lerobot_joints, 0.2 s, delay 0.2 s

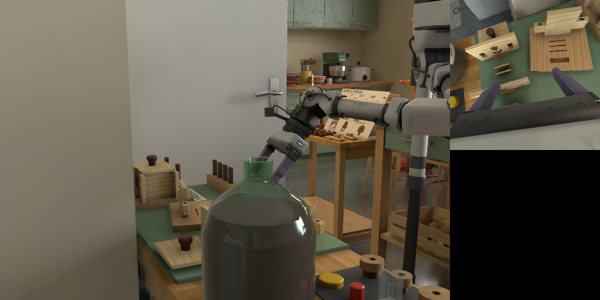R joints -57 76 98 130 142 78 -70, 730 -80 151, 62 -8 -78, -12 -99 1, 107. Torso joints 647. Base. Camera 1323 931 432, -43 -89 -18, -90 43 -1
{"j1.pos": -57.5, "j2.pos": 75.6, "j3.pos": 97.8, "j4.pos": 130.4, "j5.pos": 141.9, "j6.pos": 77.9, "j7.pos": -69.7, "grip.pos": 98, "t1.pos": 646.6, "forward.pos": 0.0, "left.pos": 0.0, "turn_left.pos": 0.0}

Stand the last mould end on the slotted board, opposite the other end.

{"j1.pos": -72.3, "j2.pos": 76.0, "j3.pos": 103.0, "j4.pos": 140.4, "j5.pos": 142.4, "j6.pos": 78.9, "j7.pos": -70.1, "grip.pos": 98, "t1.pos": 646.6, "forward.pos": -0.2, "left.pos": 0.0, "turn_left.pos": 0.0}
